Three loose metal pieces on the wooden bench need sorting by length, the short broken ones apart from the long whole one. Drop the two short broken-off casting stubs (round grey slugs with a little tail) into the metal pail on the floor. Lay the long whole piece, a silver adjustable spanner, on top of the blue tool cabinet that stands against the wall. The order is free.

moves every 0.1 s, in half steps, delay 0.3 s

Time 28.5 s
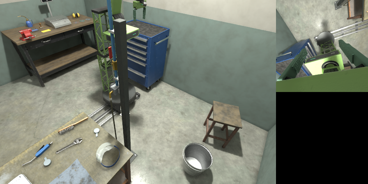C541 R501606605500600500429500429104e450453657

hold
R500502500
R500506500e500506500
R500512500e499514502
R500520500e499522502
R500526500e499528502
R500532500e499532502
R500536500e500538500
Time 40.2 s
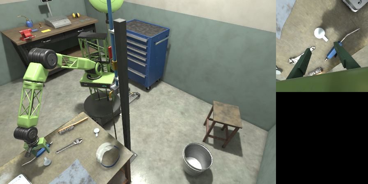C541 R333764377500600500404500473072e350624461

R502504496
R507522481
R511544468500498500500
R513568469500496500500
R510578476500496500500
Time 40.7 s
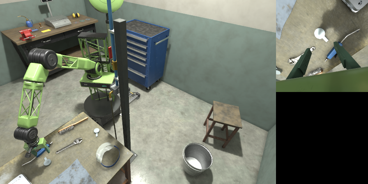C541 R334766375500600500404500473072e351626460

R504576487500496500500
R501562494
R501544498
R500532500
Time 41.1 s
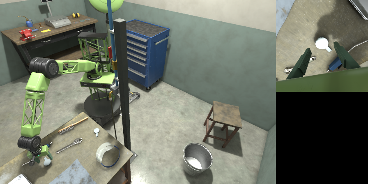C541 R336782370500600501405500470072e351638452

R500518500
hold
hold
R500498500498500499461
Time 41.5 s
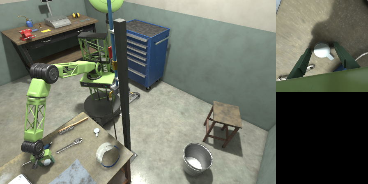C541 R336789370500600500405500470072e351643449

hold
hold
hold
hold
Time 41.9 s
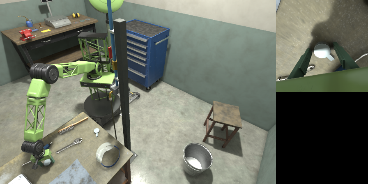C541 R336789370500600500405500470064e351643449

hold
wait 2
R499478502502498501500
R499452502
R503428512
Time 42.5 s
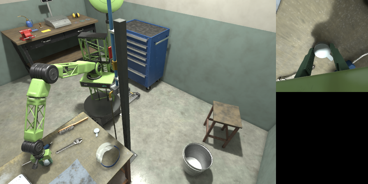C541 R336789370500600499405500470047e351643449

R505420527
R507414546
R510418563
R512426575
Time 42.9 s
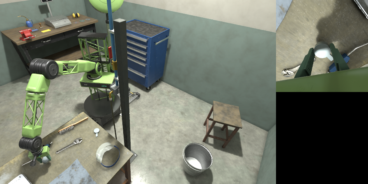C541 R337775373500600500405500469047e352632455

R512432579
R512438584
R514442589
R516448590
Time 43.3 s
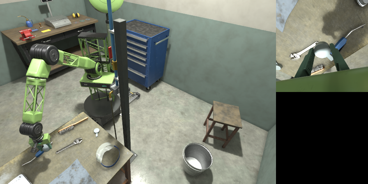C541 R339761386500600500405500469047e353618465

R515450592
R515450592
R514450594
R514454594
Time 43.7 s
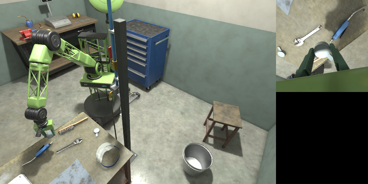C541 R342747408500600500405500469047e357598484

R514454594
R515456596
R513458596
R513460596
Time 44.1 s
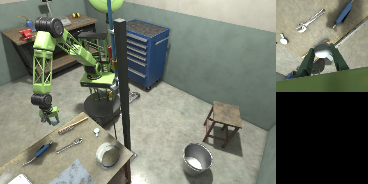C541 R345738426500600500405500469047e359587496

R513462597
R512464599
R512466599
R512466599
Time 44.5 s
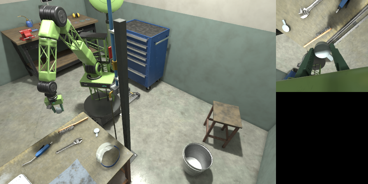C541 R348728450500600500405500469047e362573519

R512466599
R509466600
R509466600
R508468597
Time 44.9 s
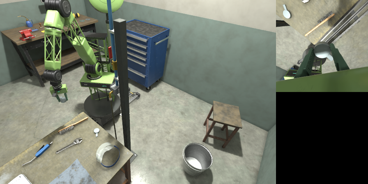C541 R351721472500600500405500469047e365564538

R507470590
R506472579
R506478565
R502488537
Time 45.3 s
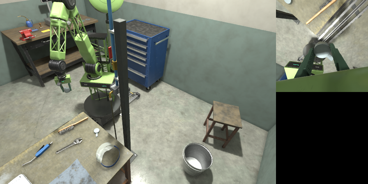C541 R353714493500600500405500469047e369557559

hold
R500500500
hold
hold
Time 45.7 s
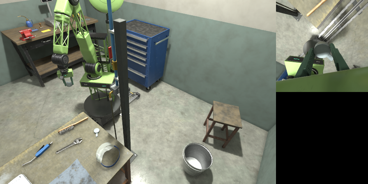C541 R353711502500600500405500469047e371555569

hold
B499501503
B496503510
B491506521
B486510533
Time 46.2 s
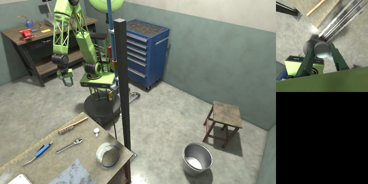C541 R354711502500600500405500469047e371555569

B482513544
B479516553
B476520561
B474523567
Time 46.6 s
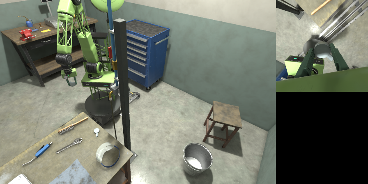C541 R366711504500600500408500461047e380555574

B473527572
B473530576
B474532578
B476533578
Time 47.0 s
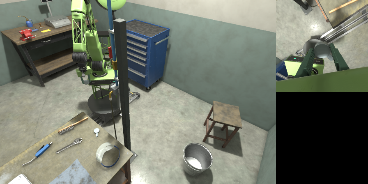C541 R397711514500600500417500445047e398555585

B479534576
B482533572
R501500498 B485531567
B489529561
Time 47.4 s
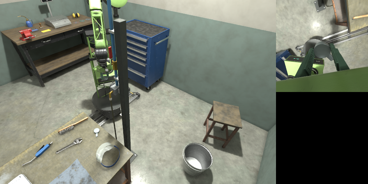C541 R431711529499600500430500429047e415555597

B491525553
B493521544
B496516534
B498511523
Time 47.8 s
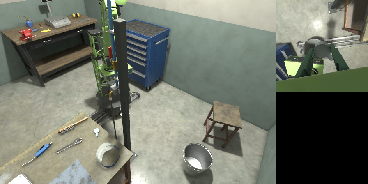C541 R466711551499600500448500415047e437555615

B499505511
hold
hold
hold
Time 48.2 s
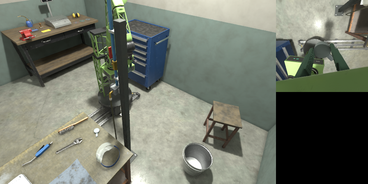C541 R480711562500600500456500410047e444555621

hold
R520522487
R541544471500502500500
R556562458500504500500
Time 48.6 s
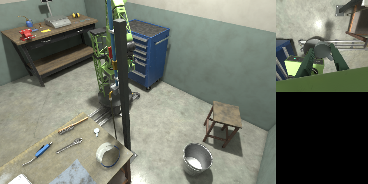C541 R480711562500600500456500410047e443555621

R560566456498506499500
R566572452
R565572454500504500500
R565570454500506500500
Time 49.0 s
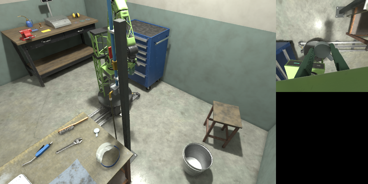C541 R489721555500600500454500411047e457561603

R563570453499506497500
R565570454499506497500
R565570454498506499500
R566572452500506500500
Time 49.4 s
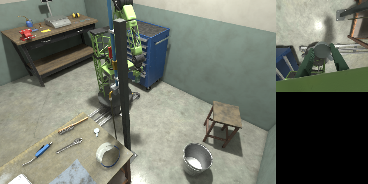C541 R501735546499600501451500413047e471569588

R566570452498506499500
R566570452496506498500
R566568452497506496500
R566566448495506496500
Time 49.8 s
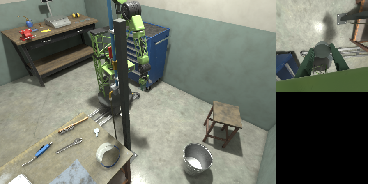C541 R517753535500600500447500415047e491585568

R568564447494506495500
R571562446494506495500
R570562443493506492500
R571560441493504492500
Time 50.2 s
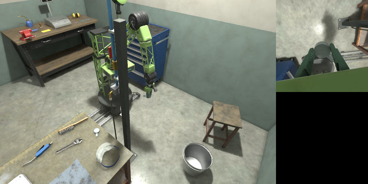C541 R532768524501600498443499418047e504599557

R573556442491504491500
R575556443491506491500
R576552441491506491500
R576552439490504488500
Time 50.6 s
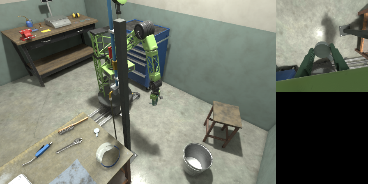C541 R547782511506600493440498420047e515614548

R576550439490504488500
R577550438490506488500
R578548436490506488500
R577546438488504488500
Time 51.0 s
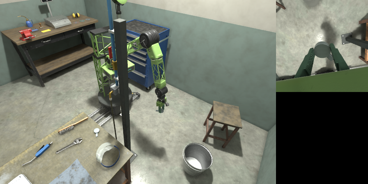C541 R562792500512598487437497423047e522625543

R579546438488504488500
R581546439490504488500
R579544438491504487500
R579544438489502486500
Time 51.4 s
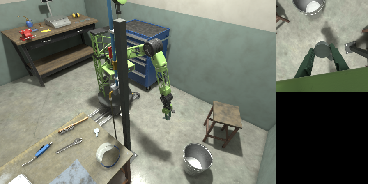C541 R581805485520596479433497426047e533644536

R580546437488502488500
R579548438490502488500
R578546440490502488500
R577548442490500488500
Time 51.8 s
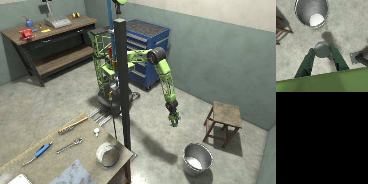C541 R596814473527592473431498427047e538657533

R577550442490500488500
R577554442490500488500
R576556446491500491500
R572560448493500492500
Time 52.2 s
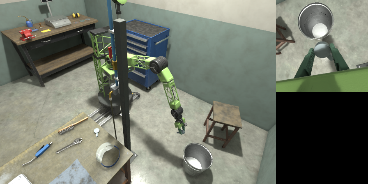C541 R614825460533588467430499428047e544676530

R569562449493500492500
R564570451493498492500
R560574456
R552574463495500496500
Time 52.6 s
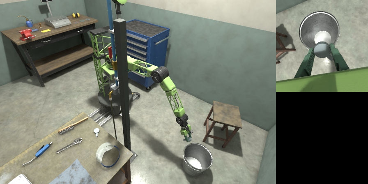C541 R630839448538584462430500428047e550701527

R541572471
R528566478
R519558485
R512546490
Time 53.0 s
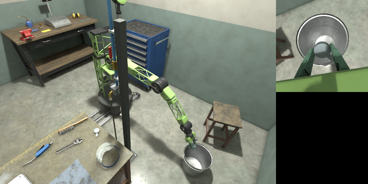C541 R643855439542582460431500428047e552731527

R505536494
R502520496
hold
hold
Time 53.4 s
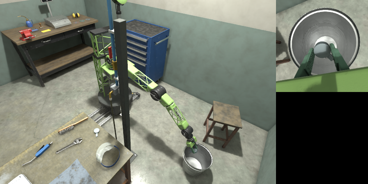C541 R648870436542581459431500428047e550759530

hold
R500500500
hold
R500500500500500500525
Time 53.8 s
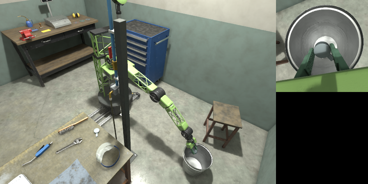C541 R648871436542581459431500428047e550760530

hold
hold
hold
hold
hold
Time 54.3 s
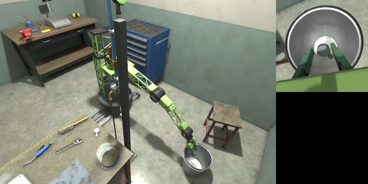C541 R648871435542581459431500428067e550760530

R499488502
R496464503
R490440506501500498500
R480430513
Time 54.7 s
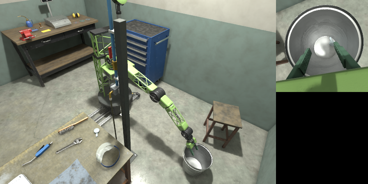C541 R648871436542581459431500428072e550758530

R471428519502500501500
R461424525503500504500
R453426533
R445424540505500504500
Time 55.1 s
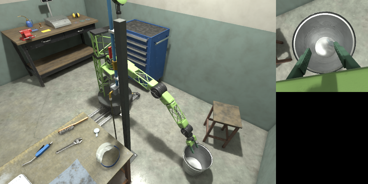C541 R646860437543580459431500428072e551741528

R436428544505500507500
R429430550507500508500
R427436553509500509500
R426438555508500511500
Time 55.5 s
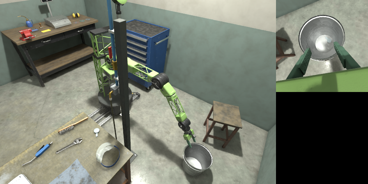C541 R634842445541582460431500428072e550703527

R423444558508500511500
R420446559510500512500
R420448559512500512500
R419448561512500512500
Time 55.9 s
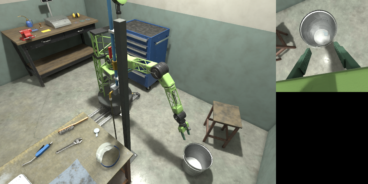C541 R618828457536586464431499428072e545678529

R418452562512500512500
R418452562512500512500
R419452561512500512500
R419452561512500512500
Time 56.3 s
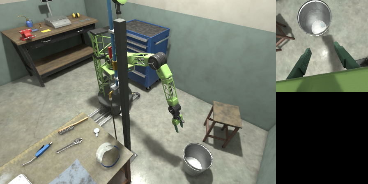C541 R600816470529591471431499428072e538658533

R418452562512500512500
R418450562513500511500
R420450563513500511500
R421450562510500512500
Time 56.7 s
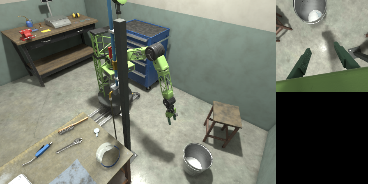C541 R582805484521595478431499428072e531640538

R421448562510500512500
R421446562513500511500
R424446561513500511500
R424444561511500510500
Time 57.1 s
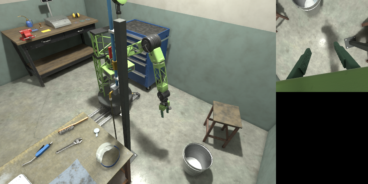C541 R565794498514598485431499428072e522625543

R426442560509500509500
R427438558509500509500
R427438558509500509500
R428436556507500508500
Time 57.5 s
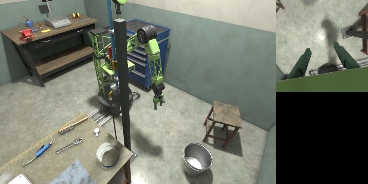C541 R550783510508599492431500428072e515614548

R429434554506500505500
R430430553506500505500
R432430552
R435428551503500504500
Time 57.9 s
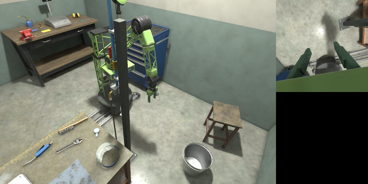C541 R534769522503600497431500428072e504599557

R434426548
R432426547
R433426545
R435426546502500501500
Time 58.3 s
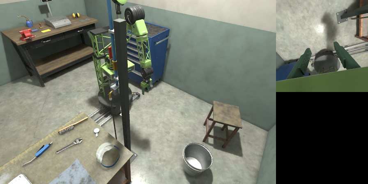C541 R518754534501600499431500428072e490584569

R434426548
R434426548
R435426546
R436428544
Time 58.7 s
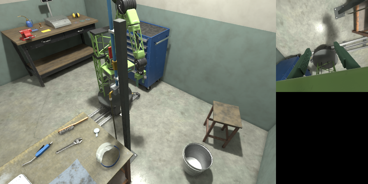C541 R504738544501600500431500428072e473570585

R439430543
R445440540
R456450532
R475472519
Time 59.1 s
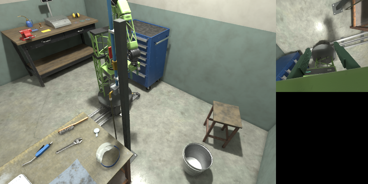C541 R488719556501600500431500428072e451558611

R492490507
hold
hold
hold
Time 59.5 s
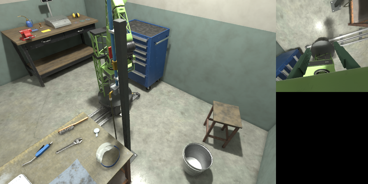C541 R480711562501600500431500428072e443555621

B501496493
B502490481
B503483466
B505476453
